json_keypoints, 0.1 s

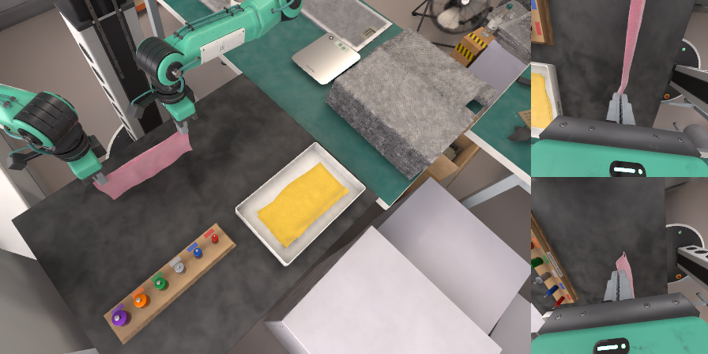R 339 -277 137, 9 0 -100, -99 5 -9, 2. L 348 -55 138, 9 -1 -100, -99 6 -9, 2. Base. Camera 775 -247 819, -25 34 -90, 68 73 9
{"right": {"points": [328.1, -276.5, 256.7, 350.0, -277.2, 138.1, 327.7, -276.0, 136.1]}, "left": {"points": [337.4, -53.8, 257.7, 336.7, -54.4, 137.1, 359.0, -55.8, 139.1]}, "base": [0.0, 0.0, 0.000]}

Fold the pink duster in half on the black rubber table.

{"right": {"points": [369.9, -278.3, 223.8, 388.4, -279.0, 104.8, 368.5, -277.9, 103.4]}, "left": {"points": [378.2, -55.7, 224.0, 376.5, -56.4, 103.6, 396.4, -57.6, 104.9]}}
